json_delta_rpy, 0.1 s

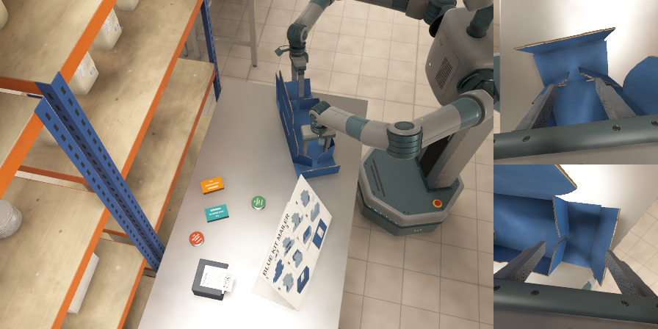R 655 -164 110, -1 26 -97, 4 -96 -26, 115. L 641 179 95, 0 0 -100, 100 2 0, 75. Base. Camera 959 1126 1626, -2 -52 -86, -99 11 -5

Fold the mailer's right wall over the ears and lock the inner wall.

{"right": {"position": {"x": 0.5, "y": 3.5, "z": -17.4}, "rotation": {"roll": -1.6, "pitch": 0.2, "yaw": 0.1}}, "left": {"position": {"x": 0.4, "y": 0.0, "z": -0.4}}, "base": {"forward": -0.2, "left": 0.0, "turn_left": 0.0}}
